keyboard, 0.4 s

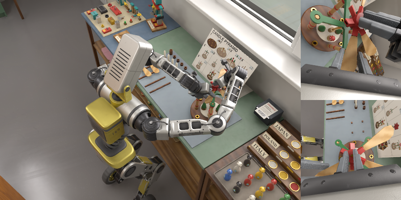R 318 1223 1085, -36 82 45, 77 0 63, 13. L 274 1241 1006, 64 75 15, 75 -57 -33, 36. Base. Camera 1508, -3 78 62, 100 4 0

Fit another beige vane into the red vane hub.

L> f1 w1 z16
